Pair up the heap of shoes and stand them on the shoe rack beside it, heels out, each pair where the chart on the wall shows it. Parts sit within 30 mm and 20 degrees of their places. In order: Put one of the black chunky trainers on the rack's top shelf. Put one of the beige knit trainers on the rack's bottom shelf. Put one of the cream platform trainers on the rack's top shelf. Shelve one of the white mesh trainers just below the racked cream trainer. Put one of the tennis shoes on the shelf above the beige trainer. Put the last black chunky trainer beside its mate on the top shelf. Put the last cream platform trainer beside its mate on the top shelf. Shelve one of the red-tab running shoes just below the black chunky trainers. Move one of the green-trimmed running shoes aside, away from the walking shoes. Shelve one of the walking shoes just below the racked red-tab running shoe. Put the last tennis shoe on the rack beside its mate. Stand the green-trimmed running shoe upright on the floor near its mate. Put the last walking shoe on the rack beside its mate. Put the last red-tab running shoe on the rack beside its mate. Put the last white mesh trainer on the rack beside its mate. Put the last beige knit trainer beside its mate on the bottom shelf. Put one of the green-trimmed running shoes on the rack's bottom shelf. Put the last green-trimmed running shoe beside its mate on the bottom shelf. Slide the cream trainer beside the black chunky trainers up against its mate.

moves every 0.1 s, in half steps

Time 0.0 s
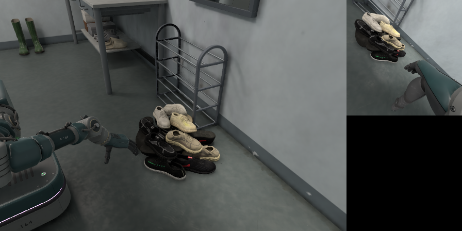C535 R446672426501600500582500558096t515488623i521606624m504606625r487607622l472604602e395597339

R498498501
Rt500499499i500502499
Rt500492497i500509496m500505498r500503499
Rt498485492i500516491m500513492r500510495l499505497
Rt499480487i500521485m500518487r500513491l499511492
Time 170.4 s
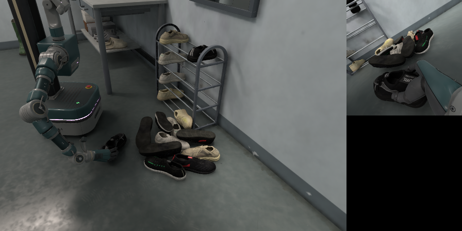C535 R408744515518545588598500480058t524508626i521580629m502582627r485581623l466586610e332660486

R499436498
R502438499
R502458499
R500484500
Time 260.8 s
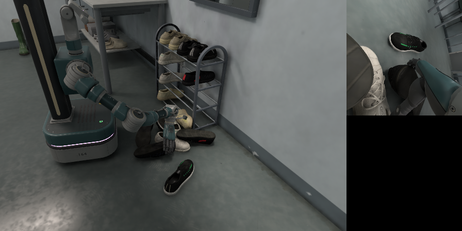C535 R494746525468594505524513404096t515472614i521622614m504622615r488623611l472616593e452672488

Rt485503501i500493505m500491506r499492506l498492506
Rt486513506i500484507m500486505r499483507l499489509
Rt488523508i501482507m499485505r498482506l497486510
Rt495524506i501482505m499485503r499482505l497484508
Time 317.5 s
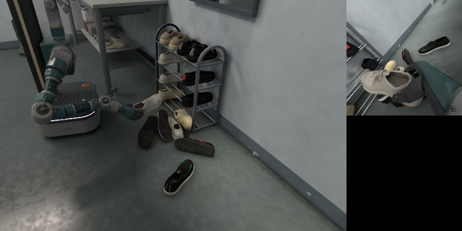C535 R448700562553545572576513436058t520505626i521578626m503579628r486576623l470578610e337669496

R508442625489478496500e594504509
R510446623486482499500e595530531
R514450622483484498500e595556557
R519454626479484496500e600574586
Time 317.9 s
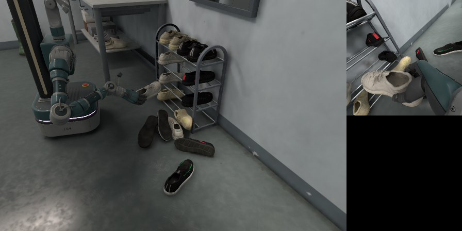C535 R450690588544553573583506445058t521505626i521578626m503579628r486576623l470578610e357675502

R525458626475488497500
R533472614468494498500
R541488593463500499500
R530494556476500499500
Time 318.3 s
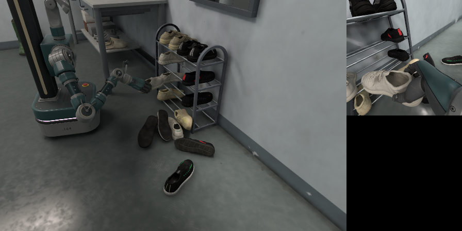C535 R457686610541568560586493449058t521505626i521578627m503579628r486576623l470578610e380688526

R511496520492500499500
R500498500
hold
R503496503
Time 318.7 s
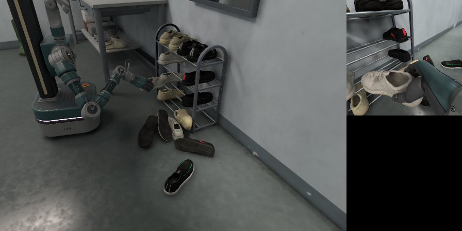C535 R459686613541571557586491449058t521505626i521578626m503579628r486576623l470578610e383688530

R519508523503508497500
R536522551506516495500e518526570
R537536571509526492500e514536600
R529540580511534491500e503540616
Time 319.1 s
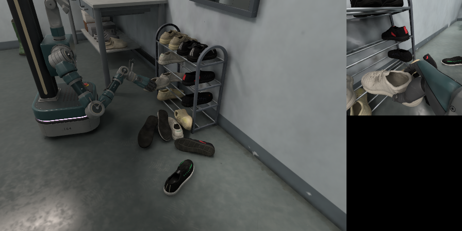C535 R465691621549568555580491440058t521505626i521578626m503579628r486576623l470578610e385693543

R522542585510536490500e499536627
R525540588510536490500e501524628
R534536586507532489500e507506623
R544528583505526491500e515488617
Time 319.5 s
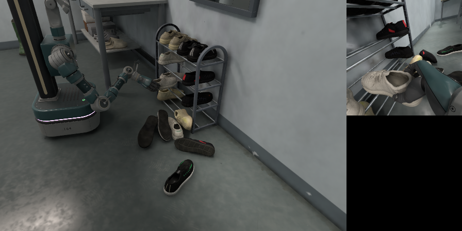C535 R472700639566561544561491422058t521505626i521578626m503579628r486576623l470578610e386698569

R558518572503516495500e525474598
R569508560e534464578
R571502546502502499500e536460561
R567500538e540454550
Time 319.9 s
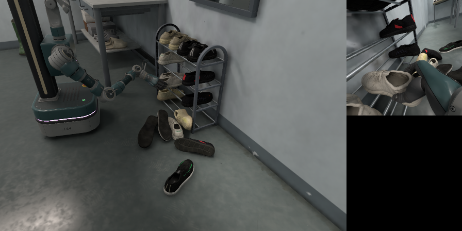C535 R486703651570559540555491417058t521505626i521578627m503579628r486576623l470578610e393691586

R558498533e543448537
R551498528e542446530
R544498523e535452528
R538502521500500500500e530456527
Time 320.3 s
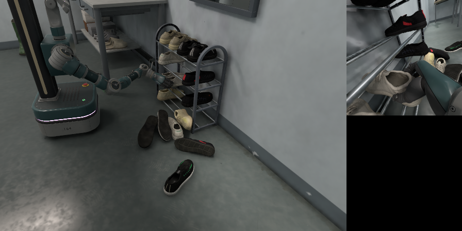C535 R497703657570559540555491417058t521505626i521578627m503579628r486576623l470578610e401680594

R524508514497500503500e520466522
R511514504497500505500e511478514
R503512500497498505500
hold
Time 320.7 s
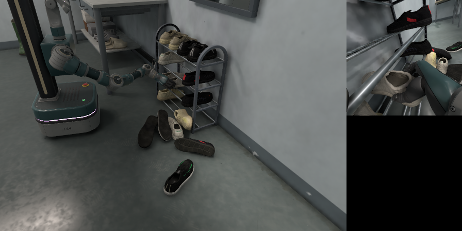C535 R501706659568562538555491417058t521505626i521578627m503579628r486576623l470578610e404675597

R497498500500500500500
hold
R500498500
hold
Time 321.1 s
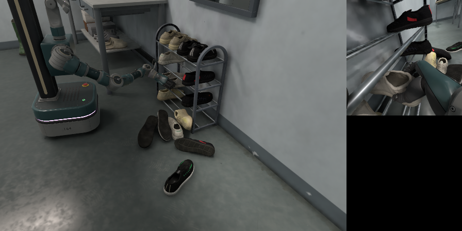C535 R501706659568563538555491417058t521505626i521578627m503579628r486576623l470578610e404675597

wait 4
R500496500
hold
hold
hold
Rt493495500i500511500m500512500r499514500l504505500
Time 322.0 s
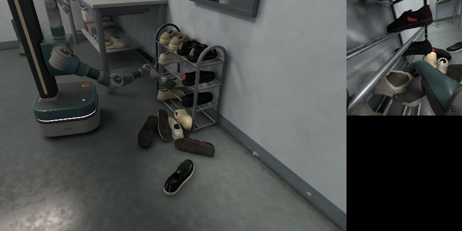C535 R501706659568563538555491417058t521505626i521578627m503579628r486576623l470578610e404675597

Rt492492499i500518499m500515500r500518500
Rt494494499i500519498m500516499r500519500l503506499
Rt497493499i500508499m500505499r501509499l500507499
R500502500t498496499i500496500m501497499r501498499l499506499
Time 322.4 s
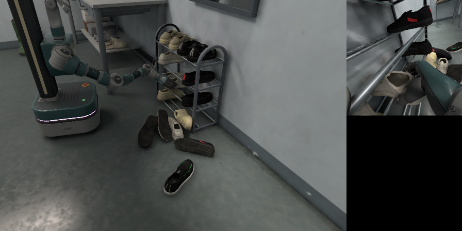C535 R501705659568562539555491417083t513498625i521597625m503595627r486596623l474586610e404675597

Rt498497499i500492500m501494499r502493499l499505499
Rt498498499i500493500
Rt499498499m500498499r501497500
hold
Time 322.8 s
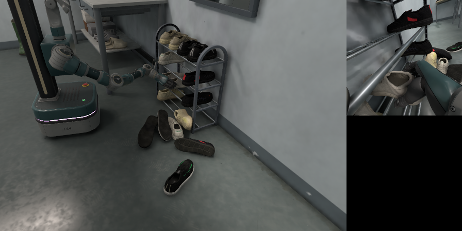C535 R501706659568562539555491417079t511494624i520588626m504588626r487589622l473591609e404675597

hold
Rt499499500
hold
R495496497t504503501i501509500m500509500r500508500l500507497
R476486486t505498500i501514500m500514500r500512500l500509496e508508465
R456478474t504492498i500517498m500517499r500515499l500510495e509516441
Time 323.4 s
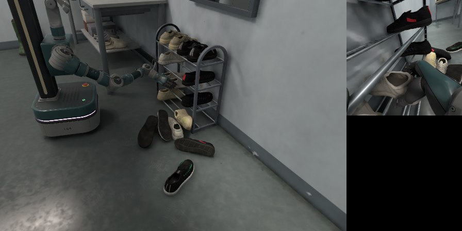C535 R500705659568562539555491417084t512495625i521594626m504594626r487594622l473594607e404676594

R441472465t502486494i500515494m500517495r500518496l499515491e502526432
R433470462498498501500t500488494i500511494m500512495r500514495l499513492e496530434
R437470463488492507500t500493496i500507496l499511493e499518439
R448476465474484513500
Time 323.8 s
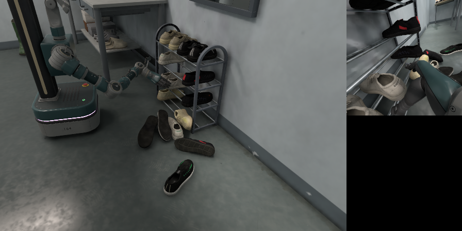C535 R486699651566565538557489419096t515480619i521610623m504614621r487614617l473608600e404681580

R464488465462476520500i500504497
R477500465456472525500i500504497
R488508463453470525500i500504497
R496514460453468525500i500504497
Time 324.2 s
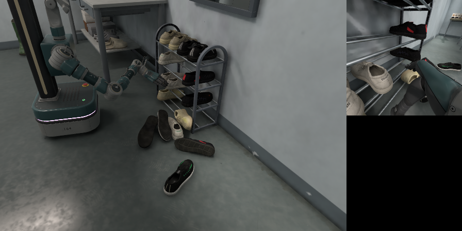C535 R480699643548584527574478436096t515480618i521610622m504614620r487615617l472612597e407678571

R502522455453468525500i500504497
R506526454453470525500i500504497
R510534456453470525500i501504497
R513538456453468525500i501504497
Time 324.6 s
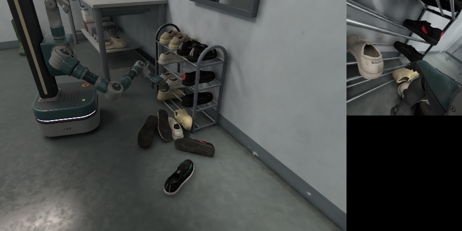C535 R480705633527596505590476463096t515480618i521610622m504614620r487615617l472612597e411673565

R515544455453468525500i500504497
R516546456453470525500i500504497
R514548460453470525500i500504497
R512548464455470524500i500504497
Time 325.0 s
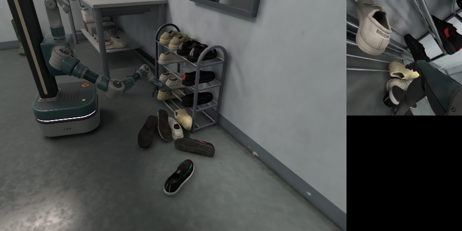C535 R483714624512597480598485487096t515480618i521610622m504614620r487615617l472612597e413669564

R509550470455470524500i500504497
R505546475458472521500i500504497
R503528485473482514500i501504497
Ri501504497
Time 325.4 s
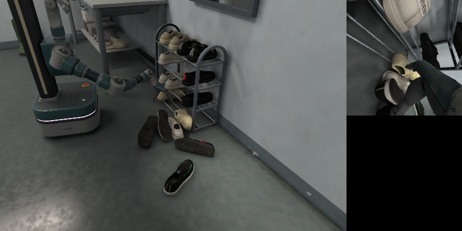C535 R484724616503587451599502511096t515480618i521610622m504614620r487615617l472612597e414667568

Ri500504497
Ri500504497
R497504497499500498500t500499500i500507496m500501500r500501499l500501499
R497528484497496500500t500495497i500511492m500507495r500506495l500505495
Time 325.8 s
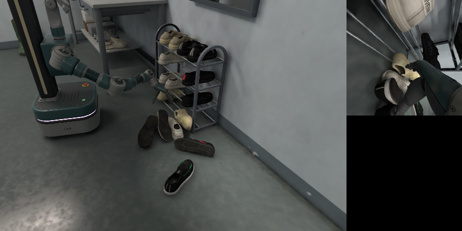C535 R484725616504587451599502512096t515479618i521613621m504615620r487616616l472612597e414667568

R499554470497494503500t502493496i500511493r500507495l499506494
R499562464497494503500t500495496i500508493r500505497
R499554470497496503500i500502498l499504497
R498542476l499504497
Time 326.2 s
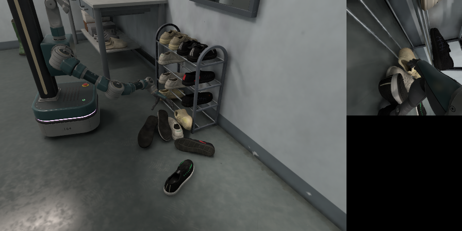C535 R484737609503586449599505515096t516473614i521622614m504621616r487622612l472616593e411671565

R499532480500498500500e497506493
R500526484l500501499
R501522486
R500524487
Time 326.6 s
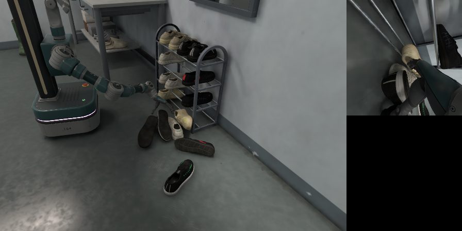C535 R484743605504586449599505516096t515473614i521621615m504621615r487622612l472617592e410673563

R500522487
R500522487
R500520487
R501512492
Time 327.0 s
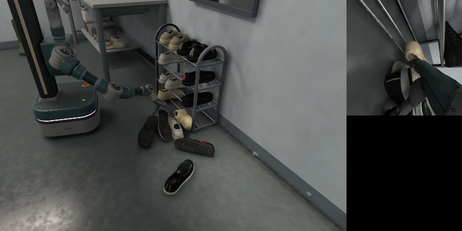C535 R484747603504586449599505516096t515473614i521621615m504621615r487622612l472618592e409675563

hold
R500498500
hold
Rt492500500i501493505m500494506r499494506l496496504
Rt485508504i501488507m500488506r500484507l499490508
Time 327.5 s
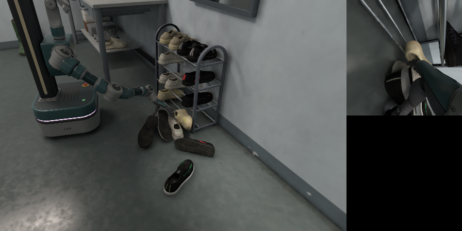C535 R484747602504586449599505516096t510473614i521617618m504618619r487619616l469615594e409675563

Rt487518508i501482507m500484505r499482506l499490508
Rt491522506i501482505m500483503r499482505l498485509
Rt499529506i500482504m500485503r500482503l498485508
Rt502530503i501482503m500486503r501482502l500485507
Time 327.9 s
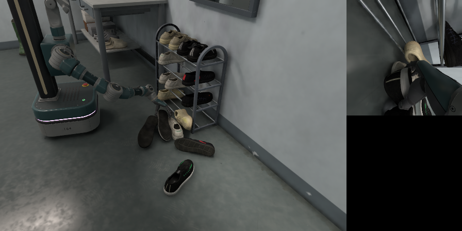C535 R484747603505586449599504516081t500501623i522599624m504597624r486593622l468596606e409675563

Ri501481502m500487502r501482500l503485505
Rt505518501i501481501m500487501r501482499l503489503
Rt509521501i501481500m500486500r501482499l502493501
Rt513527500i500482498m500486499r501482498l501495500
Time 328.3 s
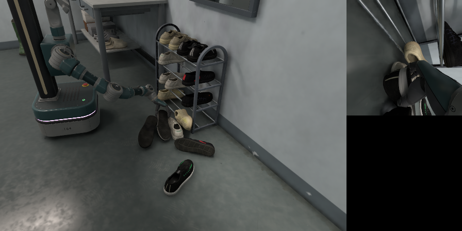C535 R485747603505586449599504516069t506501624i523584625m504586626r487586622l471583610e409675563

Rt512531500i499482498m500485499r501482498l501496500
Rt509532499i498482497m500485498r501482498l501495500
Ri498483498m500485498r501483497l501495499
R496502498
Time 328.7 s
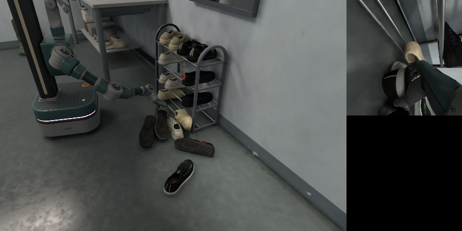C535 R485747603505586449599504516069t514497624i521581625m503581626r486581621l472576609e409674563

R496480498
R497454500
R500434500500502500500
R502426499
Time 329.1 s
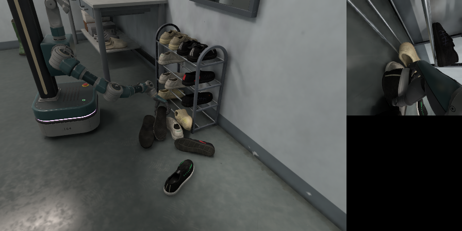C535 R484739602504586449599505516068t518497624i522581625m503580626r486575620l472575609e410672559

R500420500e516468479
R503414500e518464481
R501410502e516464485
R500412500e514466489
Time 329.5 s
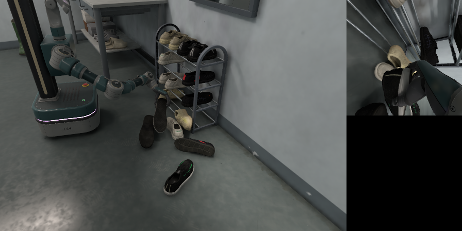C535 R484720603504586449599504516068t518497625i522581625m503580626r486575620l472575609e413665555

R500440500
hold
hold
hold
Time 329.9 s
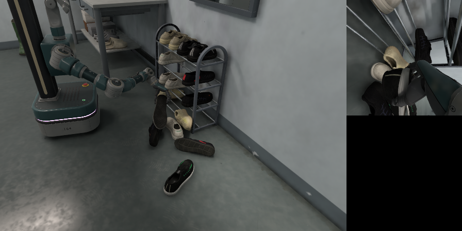C535 R484715603504586449599505516068t518497625i522581625m504580626r486575620l472575609e414662554

hold
hold
R497462503510506497500
R493426503523512494500
R484396505535516492500
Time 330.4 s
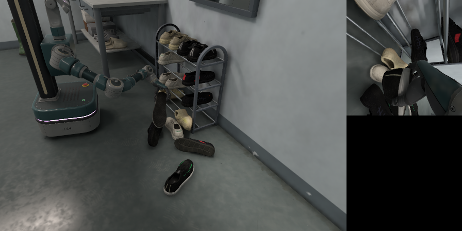C535 R484708603504590456599501512068t518497625i522581625m504580626r486575620l472575609e414661551

R471390508538518493500e499478457
R459382513542520492500e499476460
R450382517542522492500
R441386519542522492500
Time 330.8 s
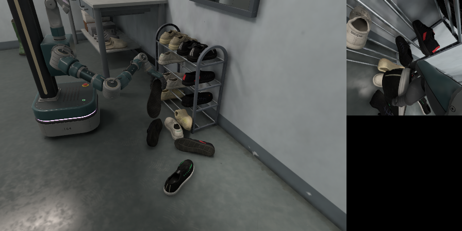C535 R476685607506599484600493497068t518497625i522581625m503580626r486575620l472575609e414657542

R432392521542520492500
R425396522542520492500
R419400524543520493500e500498497
R415406528545522492500e504492499
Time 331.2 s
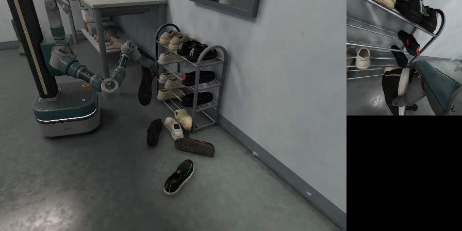C535 R461663613513598514597490480068t518497625i522581625m503580626r486575620l472575609e413657540

R412410528548522489500e508468491
R407418529551524490500e512448483
R406430527554526490500e513438484
R413448526555526492500e511446488
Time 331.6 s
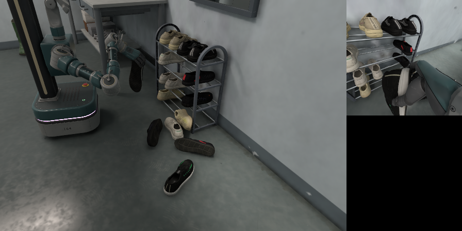C535 R442646620527585545591492460068t518497624i522581625m503580626r486575620l472575609e415648537

R429462517552524491500e506454485
R462468485538520500500e490452456
R494468448526516510500e469446420
R513468417518516516500e446450392
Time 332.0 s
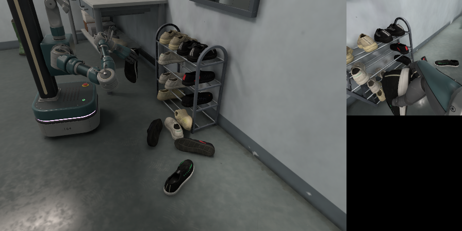C535 R434638617536569563584505446069t517497624i522581625m503580626r486575620l472575609e413637529

R517468404515516516500e431470389
R520472391514518514500e414482390
R524482383513520513500
R526488376512520511500
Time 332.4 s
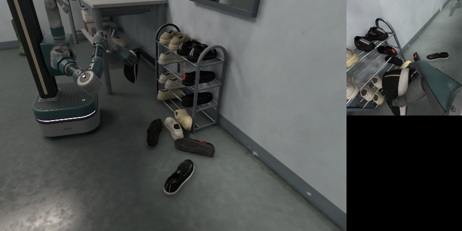C535 R437633598537566565576519438069t517497624i522581625m503580626r486575620l472575609e396632506

R527494375510520510500
R526500373506520508500
R526504376505520506500
R524510377504520505500
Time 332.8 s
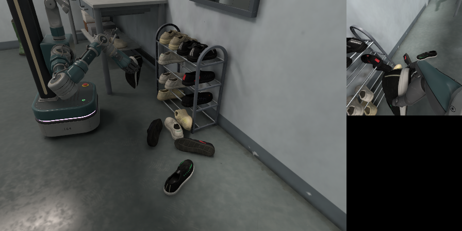C535 R444633569543564563564528428069t517497624i522581625m503580626r486575620l472575609e369626490

R524514377501520504500
R523518376501518504500
R522520377500518503500e417468490
R523524379497520503500
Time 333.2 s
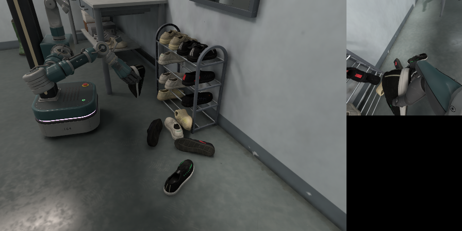C535 R449636546549565559554531422069t517497624i522581625m503580626r486575620l472575609e349618486

R522528381497520503500
R520532381494518502500
R518536382493518501500
R519538384493518501500
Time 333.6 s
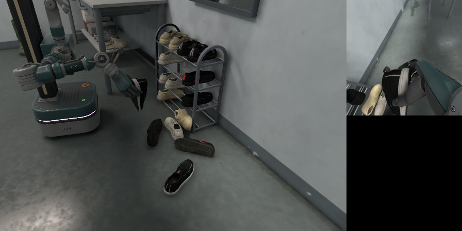C535 R453643520555567550543529414069t517497624i522581625m503580626r486575620l472575609e340614486

R518542385491518502500
R516546387490516500500
R516552389488516502500
R516556392487516500500e514510499
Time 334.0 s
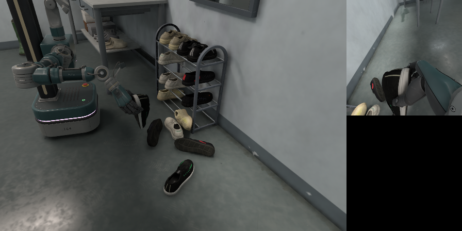C535 R458654492560571537531522408069t517497624i522581625m503580626r486575620l472575609e339613486

R514560396484516500500
R512564400483516501500
R510570404483516501500
R509574416482514499500
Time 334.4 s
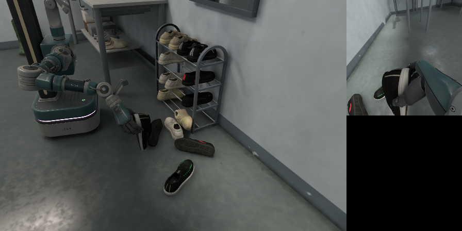C535 R460666472563574524521513403069t517497624i522581625m503580626r486575620l472575609e344615486

R505576427480512498500
R503574441480510501500
R502574452480510501500
R499572464482510499500
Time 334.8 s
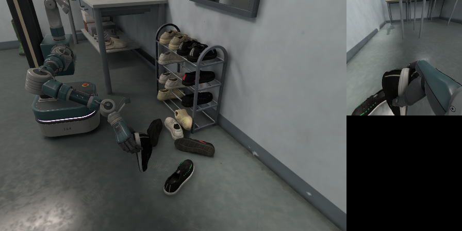C535 R461682456564577508513499401069t517497624i522581625m503580626r486575620l472575609e351620486

R498564476484508500500
R498538488490504500500
R500512497
hold
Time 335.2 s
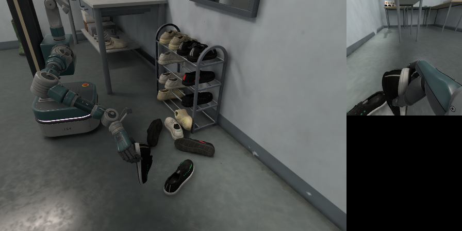C535 R461693450564577498509490401069t517497624i522581625m503580626r486575620l472575609e355623486

hold
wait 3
R501494502
R501492502499500498500
hold
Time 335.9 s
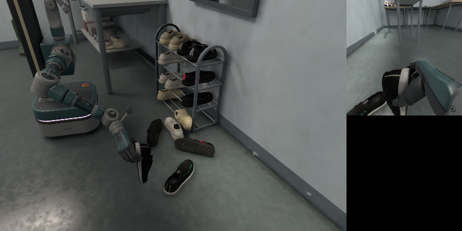C535 R461693451564577498509490401069t517497624i522581625m503580626r486575620l472575609e356623486

hold
R499494498
hold
hold
